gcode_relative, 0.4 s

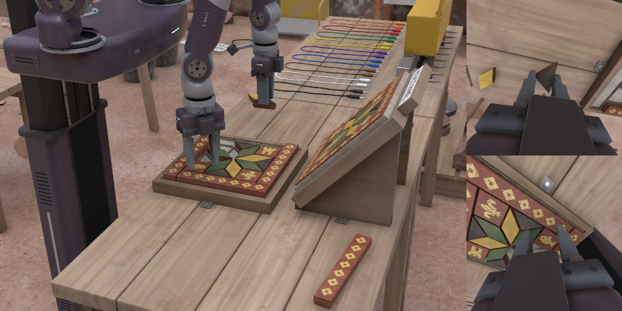R 286 -86 75, -1 1 -100, -70 -72 0, 47. L 294 288 83, 0 2 -100, 5 -100 -2, 32. Base. Camera 847 -1184 711, -36 81 -45, 92 39 -3

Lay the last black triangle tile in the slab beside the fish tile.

T1 G91 G1 X5.5 Y-83.9 Z4.4
T2 G91 G1 X-15.2 Y-104.2 Z-1.3 A-0.2 B-0.1 C-33.5 S0.9
